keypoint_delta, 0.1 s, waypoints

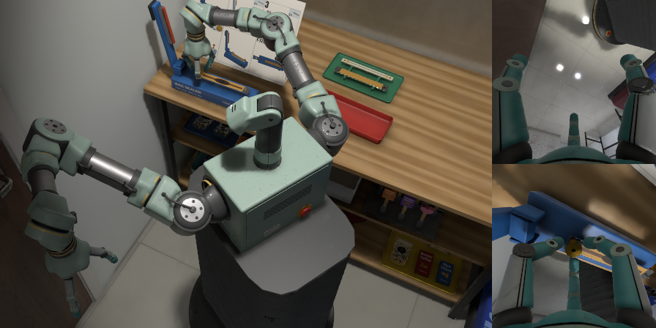R -151 1309 1372, 0 100 0, 87 0 -50, 36, tips 0 -26 146, 22 12 146, -22 13 147. L -366 1136 517, 0 100 0, 82 0 57, 142, tips 0 82 147, 71 -41 147, -71 -41 147. Camera 2187, 1 80 59, 100 -1 0

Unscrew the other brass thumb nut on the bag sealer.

R499499499532501530470501470t500498500i501501500m500500500 L500500500498500503501500499
